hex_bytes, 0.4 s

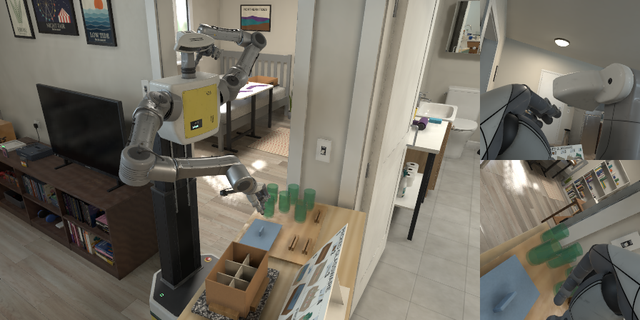R 89 734 1143, 38 92 -4, 24 -6 97, 6, tips 16 35 134, 17 67 135, 7 47 80, -11 43 71. L -173 225 1613, -22 48 -85, -75 47 46, 104, tips 9 10 133, 25 -112 135, 6 -113 135, -11 -113 131. Camera 904, 0 41 91, 100 0 0

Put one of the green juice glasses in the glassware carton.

850CD784F81F7F076FF238008008008008008008008008008008008007FA7FD7FB800800800000800800800800800800800800800800800800
